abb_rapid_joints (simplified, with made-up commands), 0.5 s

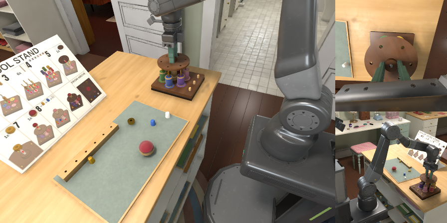R joints 9 31 80 -1 69 -14, 530 -151 138, 0 0 -100, 10 -100 0, 31. Torso joints 417. Base. Camera 225 498 541, 34 -62 -71, -90 -42 -6
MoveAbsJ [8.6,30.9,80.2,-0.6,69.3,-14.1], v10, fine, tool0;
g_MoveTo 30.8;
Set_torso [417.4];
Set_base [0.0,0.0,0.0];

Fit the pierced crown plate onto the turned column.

MoveAbsJ [8.8,32.3,81.8,-0.6,66.2,-14.2], v50, fine, tool0;
g_MoveTo 21.8;
Set_base [-0.1,0.0,0.0];
